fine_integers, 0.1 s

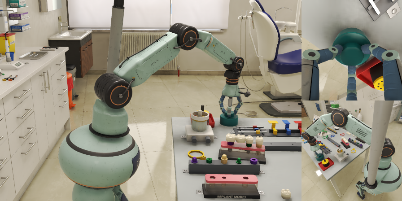R 483 383 919, -1 -1 -100, -93 -36 1, 42, tips 0 -28 146, 25 15 146, -26 15 146. Base. Camera 271 -1322 1540, -10 94 -32, 99 11 0
48298,38311,91887,25829,-17718,-18,4182,0,-2825,14574,2483,1479,14606,-2567,1470,14590,0,0,0

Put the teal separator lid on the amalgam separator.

48297,38310,93287,25830,-17715,-17,2716,0,-473,13488,-475,-266,12824,426,-265,12886,-14,7,0
